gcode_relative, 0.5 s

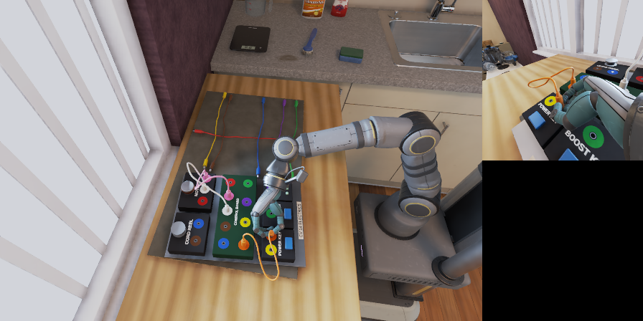R 493 217 955, -41 67 -62, 87 49 -4, 0, tips 20 32 91, 15 50 92, 5 34 87. Base. Camera 526 507 1623, 9 -61 -79, -99 -14 -1

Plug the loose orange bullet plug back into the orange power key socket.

G91 G1 X-0.3 Y-0.2 Z-3.4
